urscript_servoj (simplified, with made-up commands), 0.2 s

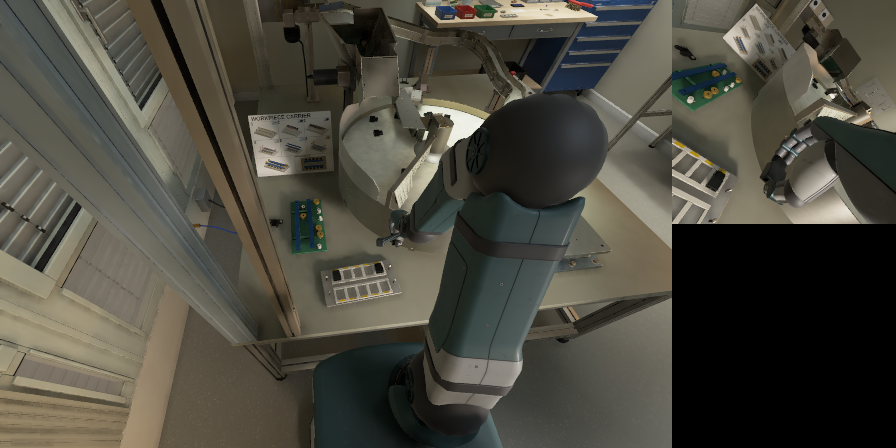R joints 9 18 141 -18 -8, 478 -57 246, 2 -9 -100, 100 -5 3, 34, tips 15 22 124, 24 71 125, 7 72 125. Torso joints 723. Base. Camera 14 167 919, 62 -5 -79, -8 -100 0
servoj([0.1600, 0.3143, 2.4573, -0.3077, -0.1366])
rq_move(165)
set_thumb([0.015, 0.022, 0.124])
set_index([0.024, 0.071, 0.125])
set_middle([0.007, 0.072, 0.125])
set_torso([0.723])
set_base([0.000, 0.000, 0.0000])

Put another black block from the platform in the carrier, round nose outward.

servoj([0.1072, 0.4779, 2.4463, -0.4597, -0.1243])
rq_move(205)
set_thumb([0.016, 0.031, 0.122])
set_index([0.024, 0.066, 0.124])
set_middle([0.007, 0.068, 0.124])
set_base([0.000, 0.000, 0.0005])
